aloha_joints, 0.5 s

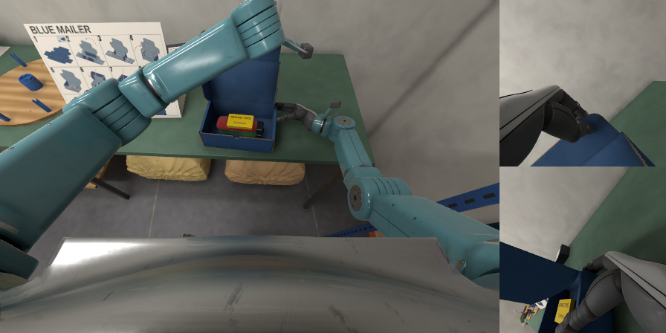R joints 37 6 1 44 91 -65 11, 583 -93 883, -9 99 10, 91 12 -39, 96, tips 16 -12 123, 21 106 124, 4 106 125. L joints 74 4 -65 89 5 -80 62, 622 -50 1101, 50 -6 -86, -86 10 -51, 0, tips 15 -39 124, 21 -51 126, 5 -52 124. Torso joints 331. Base. Head 0 63. Camera 123 0 1367, 45 0 -89, 0 -100 0
[1.294, 0.073, -1.141, 1.551, 0.085, -1.394, 1.090, 0.00, 0.015, -0.039, 0.124, 0.021, -0.051, 0.126, 0.005, -0.052, 0.124, 0.650, 0.100, 0.024, 0.772, 1.586, -1.134, 0.184, 1.00, 0.016, -0.012, 0.123, 0.021, 0.106, 0.124, 0.004, 0.106, 0.125, 0.331, 0.000, 0.000, 0.000, 0.001, 1.100]

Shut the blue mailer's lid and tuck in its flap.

[1.182, 0.160, -1.294, 1.783, -0.294, -1.417, 1.279, 0.00, 0.021, -0.079, 0.100, 0.018, -0.024, 0.110, 0.005, -0.041, 0.117, 0.650, 0.100, 0.024, 0.773, 1.587, -1.135, 0.184, 1.00, 0.015, -0.012, 0.123, 0.021, 0.105, 0.124, 0.004, 0.104, 0.126, 0.331, 0.000, 0.000, 0.000, 0.000, 1.099]
